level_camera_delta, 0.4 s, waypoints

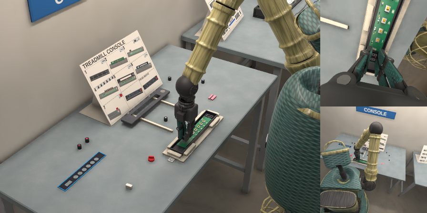R 103 1106 1395, 1 100 0, 84 -1 -55, 17. Base. Camera 1171, 0 57 82, 100 0 0

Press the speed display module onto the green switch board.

R501510501500499500483 B500500500
